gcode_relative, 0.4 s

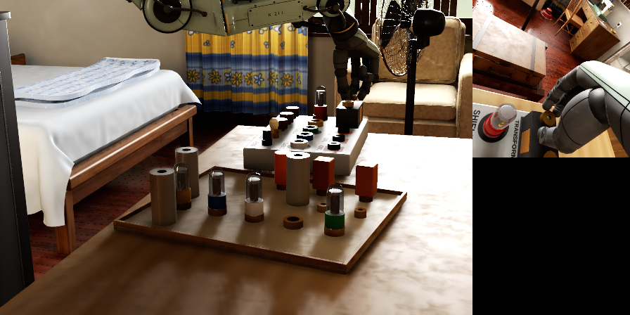R 681 355 113, 1 0 -100, 40 92 0, 28, tips 19 32 148, 31 80 150, 8 79 150, -13 48 79. Camera 911 -1252 433, -29 91 -28, 95 30 -2

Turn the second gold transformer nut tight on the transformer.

G91 G1 X0.9 Y0.3 Z0.0 A-0.1 B-0.3 C22.0 S20.2
M100 (thumb) -0.2 4.1 0.0
M100 (index) 0.0 -4.4 0.0
M100 (middle) 0.7 -3.5 0.4
